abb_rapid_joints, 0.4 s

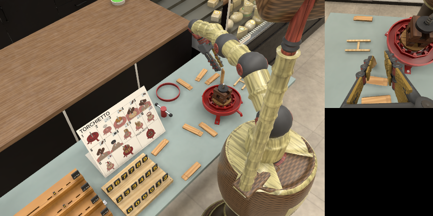R joints 23 65 30 22 -22 94 -32, 617 -368 162, -59 -16 -79, -24 97 -1, 30. Torso joints 418. Base. Camera -261 724 1415, 52 -38 -76, -64 -76 -5
MoveAbsJ [23.5,64.7,30.1,21.7,-22.3,94.3,-32.3], vmax, fine, tool0;
g_MoveTo 30.1;
Set_torso [418.4];
Set_base [0.0,0.0,0.0];

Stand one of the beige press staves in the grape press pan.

MoveAbsJ [32.6,42.3,48.1,31.0,-4.3,70.5,-15.9], vmax, fine, tool0;
